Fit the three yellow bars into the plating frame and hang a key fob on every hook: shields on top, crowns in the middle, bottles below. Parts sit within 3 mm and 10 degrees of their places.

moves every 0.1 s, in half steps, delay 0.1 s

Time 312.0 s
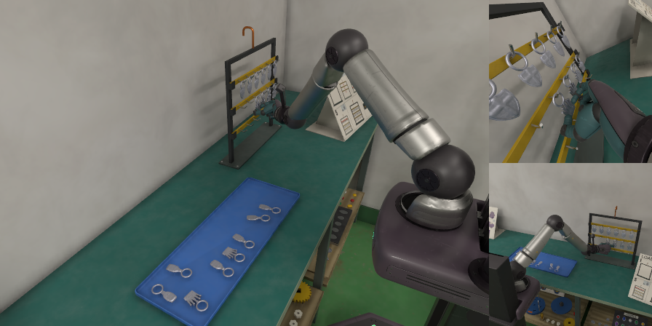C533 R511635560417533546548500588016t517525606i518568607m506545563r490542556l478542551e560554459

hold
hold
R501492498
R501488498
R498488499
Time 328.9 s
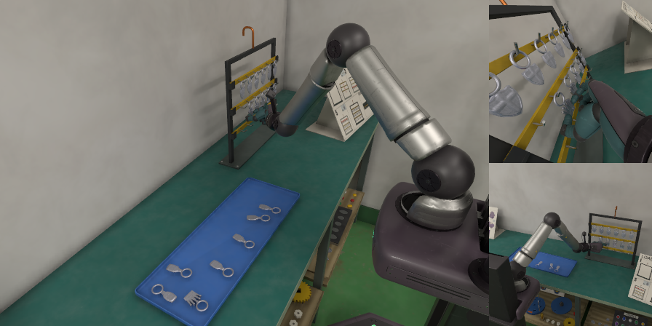C533 R504635548420534550552497585016t518526606i517568607m506545563r490543556l478542551e560550455

hold
R501496498
R501490498
R500490500503500500500
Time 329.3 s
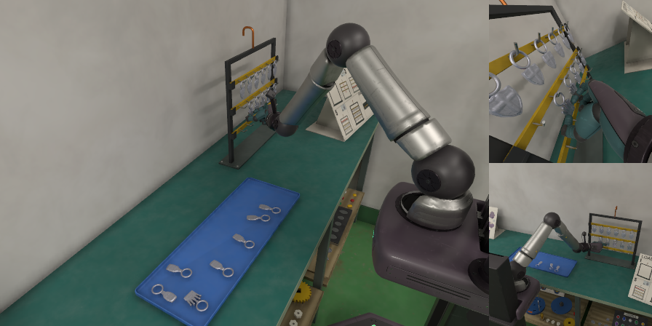C533 R504635548420535550552497585016t516526606i517568607m506545563r490543556l478542551e560550455

R499490502503502500500
R499500502
R500508500e487510497
R503508500501500498500
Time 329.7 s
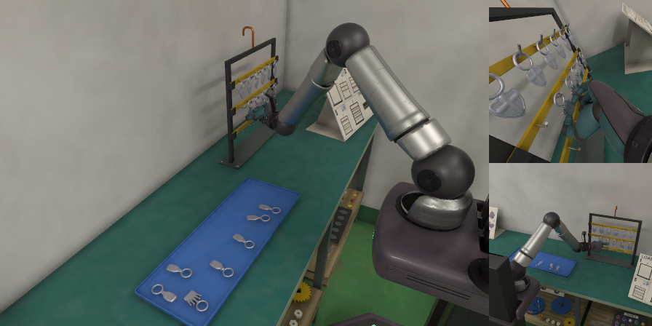C533 R503634548421534551553496585015t516526606i517568607m506545563r490543556l478542551e559549454

hold
hold
hold
Rt501508497i502491496
Rt500503499i500497499
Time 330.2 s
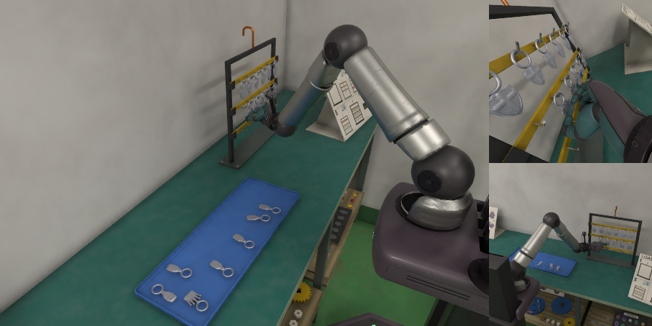C533 R503635548421534551552495585015t516526606i517568607m506545563r490543556l478542551e558550454

Rt500499500i500501500
R501500498t499496501i499503500
hold
Rt500498500i500503500m500499504r500498503l500498503
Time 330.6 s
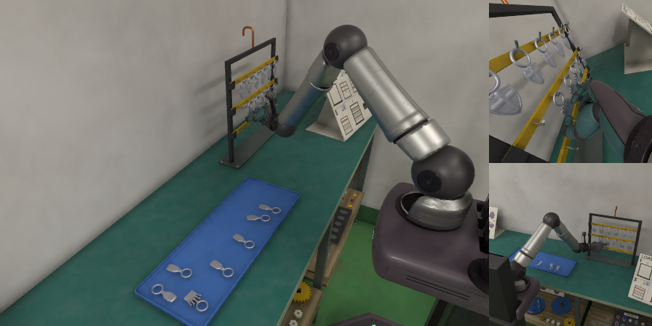C533 R503635548421535551552496585017t516524607i517569607m506545563r490543556l478542551e558550454

Rm500499506r500497504
Rm500500507r500498506l501498506
Rm500500506l501500504
Rm500500505l501500502
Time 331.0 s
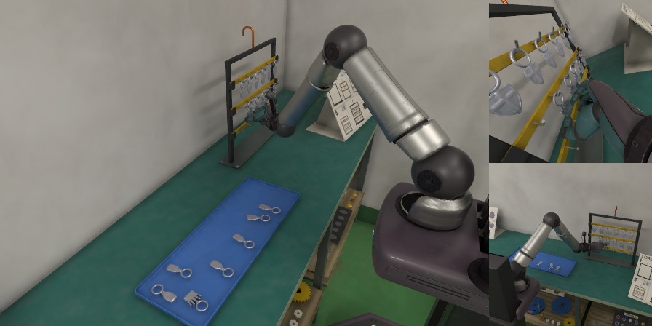C533 R503635548421535551552496585020t516522607i517571607m506544568r490540560l478540554e558550454

Rm500500504r500500502l500500502
Rt501500500r500500502
Rr500500502
R505498496r500500502l501500501
R512496491r500500502l501500501
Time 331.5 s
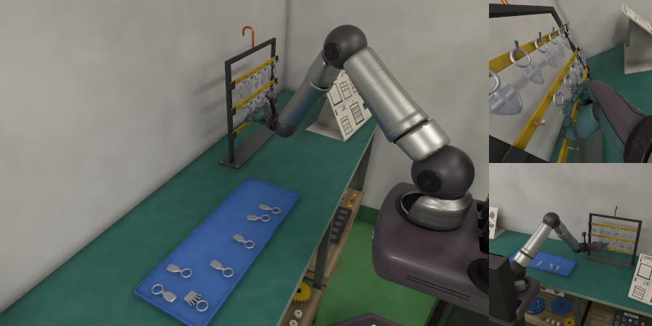C533 R503635548421535551552496585020t517522607i517571607m506544574r490540564l478540558e558550454

R521498483503496500500t500498500i500501500
R524498473505490496500
R523504454509476492500
R516508434514458485500
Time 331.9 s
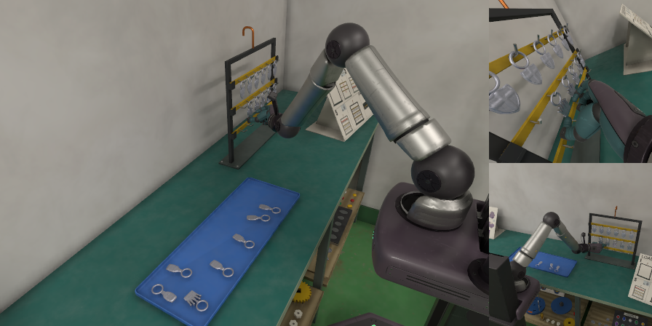C533 R506635546420534550551494586022t517521607i517572607m506544574r490540566l479540559e559549454

R504514410520442480500
R495518389526430477500
R484522374528424474500
R477524363528422474500
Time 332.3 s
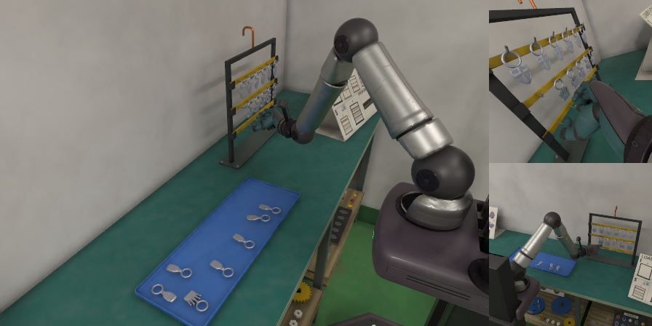C533 R507637533413539531525481595023t517520607i517572607m506544574r490540566l479540559e564547455

R469524357531422473500
R466524352531424473500
R462524349532426475500
R459524347531430476500e467496474
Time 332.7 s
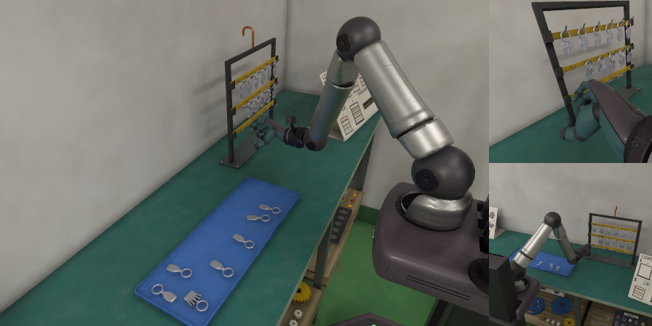C533 R502641509414550500480465591023t517520607i517572607m506544574r490540566l479540559e565546455

R458524346530432478500
R455524346530434478500
R455524346532438479500
R454524348532440479500
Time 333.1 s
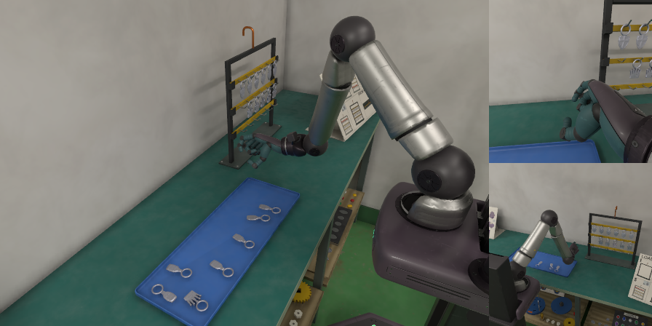C533 R495646484426563479443456570023t517520607i517572607m506544574r490540566l479540559e560545450

R455524346533442480500
R453524345532442482500
R452524346533444483500
R452522346533444483500
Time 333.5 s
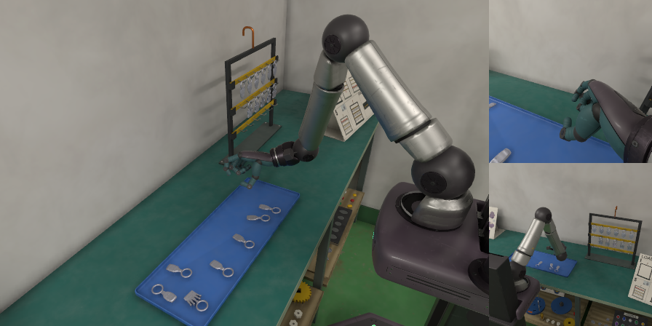C533 R488651458442576470420454538023t517520607i517572607m506544574r490540566l479540559e553543442

R453524345535444484500
R452524344535444484500e461488417
R452524344538444484500
R452524344539444485500
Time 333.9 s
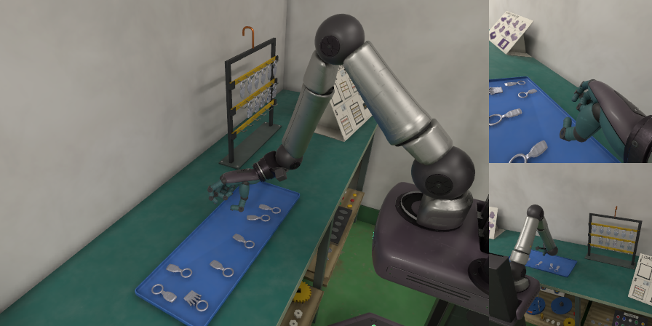C533 R481656433460587470409459502023t517520607i517572607m506544574r490540566l479540559e547541430

R452526344544442486500
R453528345545440487500
R452530346547436488500
R456532352550436488500
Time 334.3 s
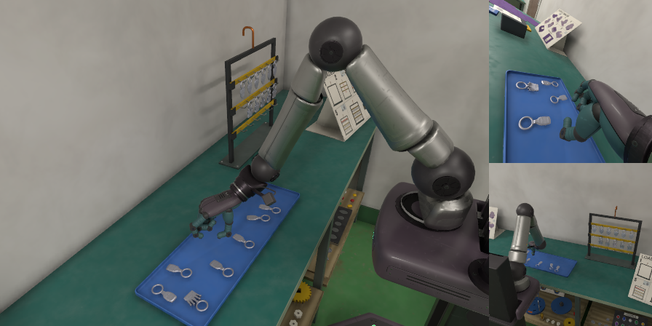C533 R473660408476595481412471463023t517520607i517572607m506544574r490540566l479540559e542540415

R460534368549438490500
R469532390545446492500e472524412
R477532419535456494500
R486532446522470497500
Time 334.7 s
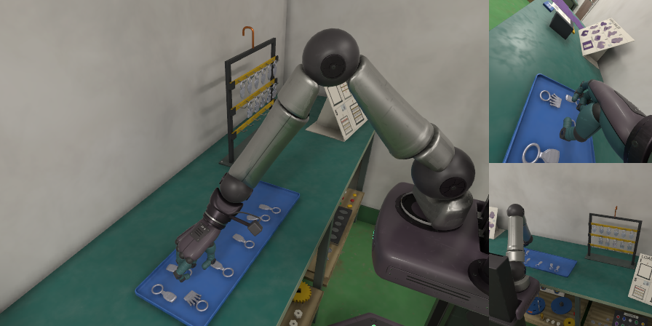C533 R466666386486599501430491429023t517520607i517572607m506544574r490540566l479540559e537543401

R493524469513482500500
hold
R501504496
R503502500500500500500
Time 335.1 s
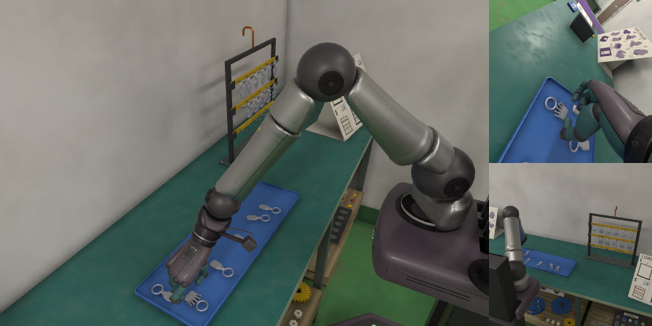C533 R464671379486599510440500420023t517520607i517572607m506544574r490540566l479540559e534546395

hold
hold
R502498501
hold
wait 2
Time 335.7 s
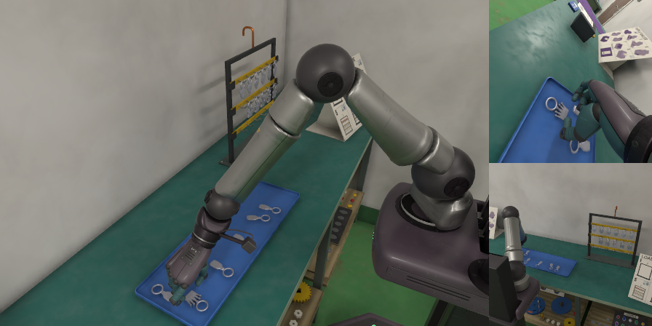C533 R464671379487599510440500420023t517520607i517572607m506544574r490540566l479540559e534546394

hold
hold
R503498502
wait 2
R503512502
R504524501
R504534501
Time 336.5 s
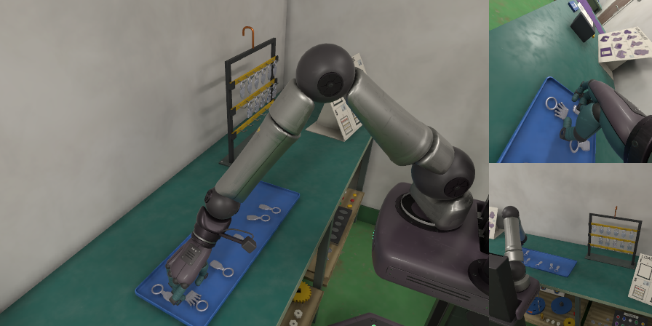C533 R464672379487599510440500420023t517520607i517572607m506544574r490540566l479540559e533547395

R503532500
R502528501
R502520501
R502512501
